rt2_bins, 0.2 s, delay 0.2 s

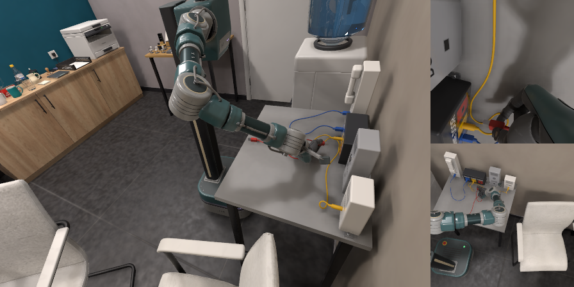R 528 -247 54, 47 87 -14, -15 -8 -99, 0, tips 16 36 124, 16 58 125, 6 45 63, -10 43 56, -22 42 51. Base. Camera 473 -906 624, -38 67 -64, 92 36 -17

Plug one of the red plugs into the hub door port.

0 134 128 126 131 128 109 255 128 128 128 128 128 128 128 128 128 128 128 128 128 128 128 128 128 128
